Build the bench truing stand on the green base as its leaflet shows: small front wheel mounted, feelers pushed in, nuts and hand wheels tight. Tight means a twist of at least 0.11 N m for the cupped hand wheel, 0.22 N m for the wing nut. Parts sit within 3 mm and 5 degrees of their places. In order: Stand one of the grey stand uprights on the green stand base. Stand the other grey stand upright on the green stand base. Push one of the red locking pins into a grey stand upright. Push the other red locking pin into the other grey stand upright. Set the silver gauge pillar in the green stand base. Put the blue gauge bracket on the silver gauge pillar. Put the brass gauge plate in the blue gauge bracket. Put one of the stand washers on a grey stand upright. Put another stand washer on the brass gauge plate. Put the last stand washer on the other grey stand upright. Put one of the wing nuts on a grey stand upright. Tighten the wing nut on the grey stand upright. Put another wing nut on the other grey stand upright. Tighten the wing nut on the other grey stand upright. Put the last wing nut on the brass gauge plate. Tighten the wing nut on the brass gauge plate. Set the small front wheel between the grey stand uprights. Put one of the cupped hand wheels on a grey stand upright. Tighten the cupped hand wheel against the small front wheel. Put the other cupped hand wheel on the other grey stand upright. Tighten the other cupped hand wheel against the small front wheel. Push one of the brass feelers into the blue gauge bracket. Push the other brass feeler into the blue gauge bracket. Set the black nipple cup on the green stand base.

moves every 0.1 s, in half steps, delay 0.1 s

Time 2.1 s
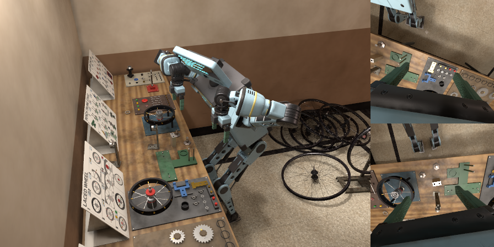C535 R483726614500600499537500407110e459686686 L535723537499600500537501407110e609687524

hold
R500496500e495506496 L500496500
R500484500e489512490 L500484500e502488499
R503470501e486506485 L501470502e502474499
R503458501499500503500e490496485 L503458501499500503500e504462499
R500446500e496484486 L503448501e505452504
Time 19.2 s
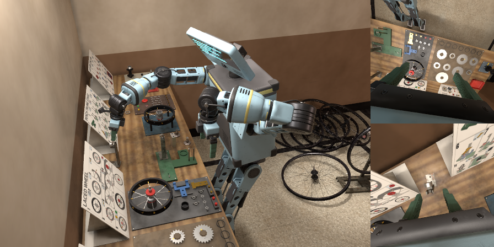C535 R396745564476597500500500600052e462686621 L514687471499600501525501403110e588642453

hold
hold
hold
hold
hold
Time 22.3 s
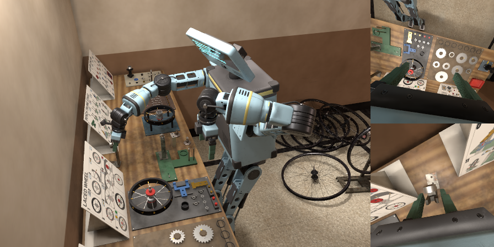C535 R395762562475597500500500600039e462695617 L513687470499600500524501403110e587642450

hold
hold
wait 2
R500478500
R503456498500498500500
R511440495500490500500
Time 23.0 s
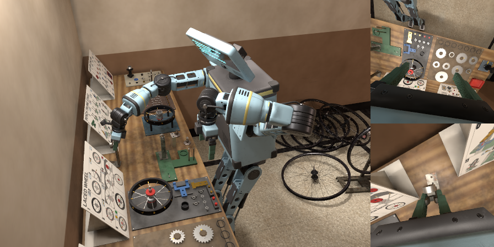C535 R395762562475597500500500600024e461695617 L513687470499600501524501403110e587643450

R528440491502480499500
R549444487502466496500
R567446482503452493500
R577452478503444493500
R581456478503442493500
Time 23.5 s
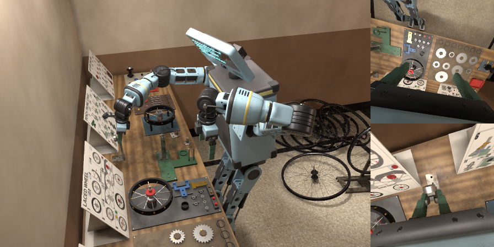C535 R403748560478597497481499598024e460684625 L513687470499600501524501403110e587642450

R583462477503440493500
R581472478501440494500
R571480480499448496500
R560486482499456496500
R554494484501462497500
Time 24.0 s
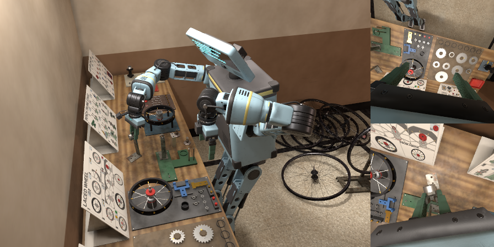C535 R427738554487599489429499571023e461679632 L513687470499600501524501403110e587642450

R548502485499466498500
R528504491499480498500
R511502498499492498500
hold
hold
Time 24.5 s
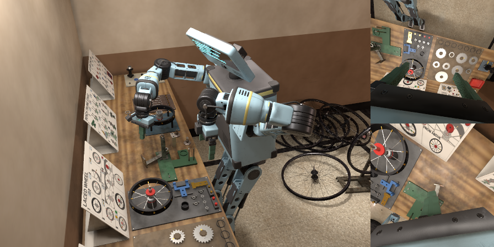C535 R436738551492599486414500552000e460679634 L513687470499600501524501403110e587642450

R500500500
R500498500500500500540
R490486499500502500540
R477468498502504499540
R460446497503506498534
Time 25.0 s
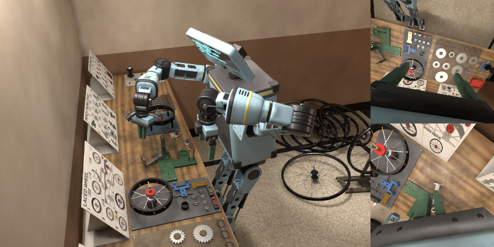C535 R436737551492599486414500552010e460678634 L513687470499600501524501403110e587642450

R446428495504508495500
R442426495504510495500
R447436499504512495500
R457456504504514495500
R468482506506516494500
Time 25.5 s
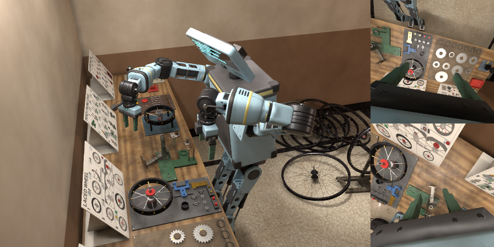C535 R424721550494599489418502558051e463673623 L513687470499600500524501403110e587642450

R487524513508518495500
R506564520508520495500
R520588523508516495500
R531594522507514496500
R539596520505510497500
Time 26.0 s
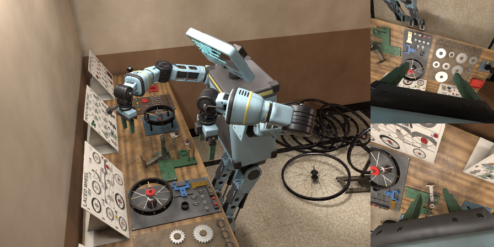C535 R421729554500600497430502571051e462677621 L513687470499600501524501403110e587642450

R541596519503508498500
R541596516503508498500
R541594516503508498500
R544594516503506498500e497534517
R544594516503506498500
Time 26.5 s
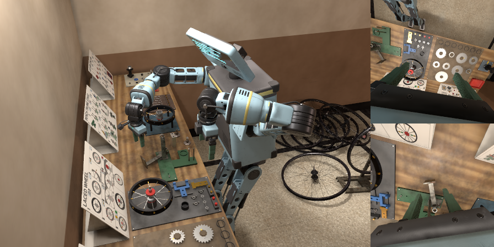C535 R431755559502600500436501577051e460688629 L513687470499600501524501403110e587642450

R543592515503506498500
R540586514503506498500
R529564512
R519540507
R511520502
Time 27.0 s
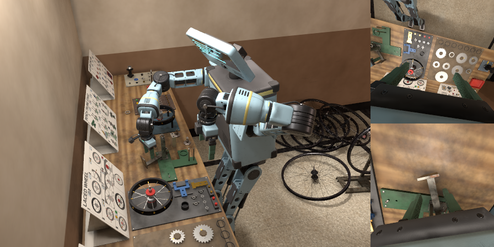C535 R442778563503600503440499580051e459698632 L513687470499600501524501403110e587642450

R506510501500502500500
R501504502
hold
hold
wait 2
R499518503
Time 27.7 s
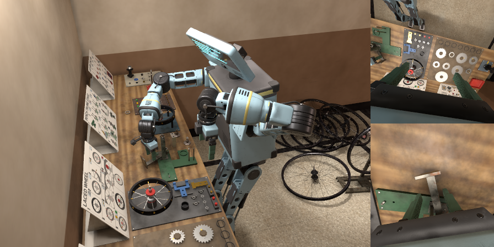C535 R443781563503600503441500581051e459699632 L513687470499600500524501403110e587642450

R499536506498500501486
R501542504
R498536501
R500532500
R502528499
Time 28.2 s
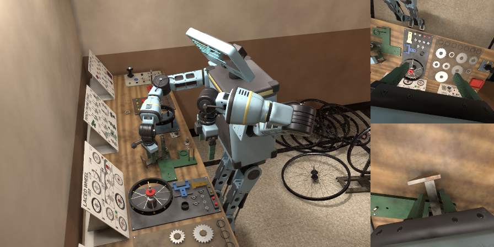C535 R443789564503600502441500581037e460704632 L513687470499600500524501403110e587642450

R500516500
hold
R500502500
R500500500500500500462
hold
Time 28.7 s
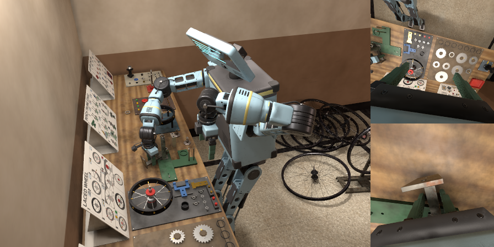C535 R443793564503600502441500581037e460706631 L513687470499600500524501403110e587642450

hold
hold
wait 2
R500482500
R500464500
R494452499
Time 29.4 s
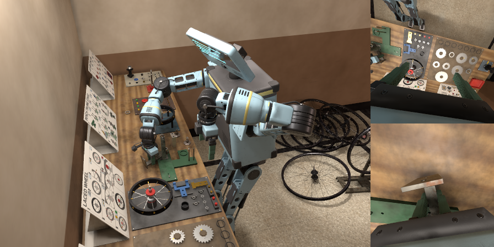C535 R443792564503600502441500581024e460706631 L513687470499600501524501403110e587642450

R487448499
R469446496
R453448495500496500500
R447454489501484504500
R447460485499470510500
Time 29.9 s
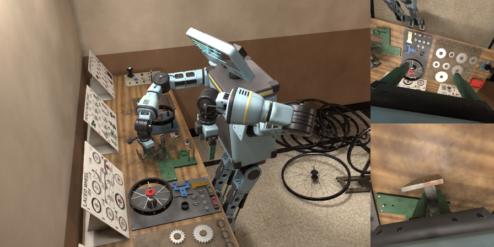C535 R438780564503600502441500580024e459699632 L513687470499600500524501403110e587642450

R450468478498458516500
R452476474498450518500
R455476472501444521500e502482477
R461476473501444521500e501480480
R469476475504446521500
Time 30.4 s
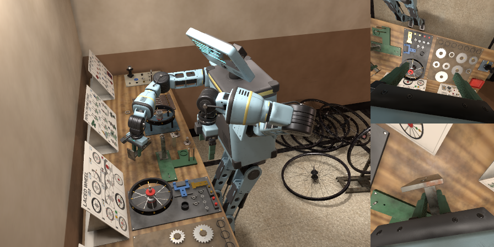C535 R423771557488599500414489549024e460696626 L513687470499600500524501403110e587642450

R473476477507446522500
R481476479509446521500
R485476481510446522500
R490476481513446523500
R495474482515448523500
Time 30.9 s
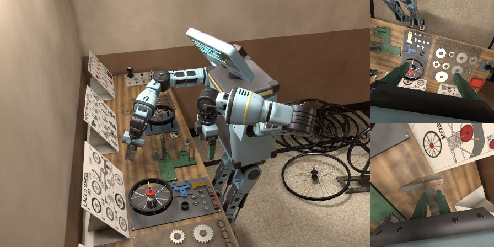C535 R417765551469595495405469499024e460691623 L513687470499600500524501403110e587642450

R501476483518448524500
R503474483518450524500
R509474485521450525500
R513474487522452526500
R517476486524454525500e507464488
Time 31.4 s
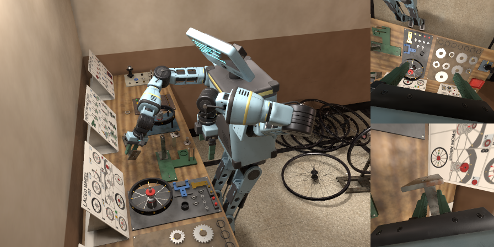C535 R417759546451587490427453450024e461685622 L513687470499600501524501403110e587642450

R523474487526454526500e509460485
R528472489529456526500
R532472491530458528500
R538474492530458528500
R545474492532460527500
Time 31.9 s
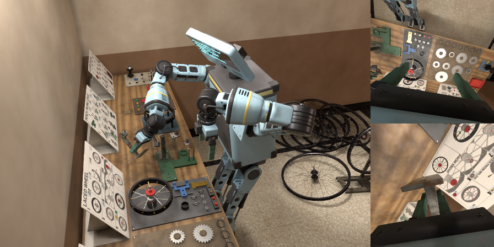C535 R423753543435575486469458415024e463675619 L513687470499600501524501403110e587642450

R552474495535462527500
R557474496536464529500
R559472495536464529500
R553476497534468526500
R539494498524478518500
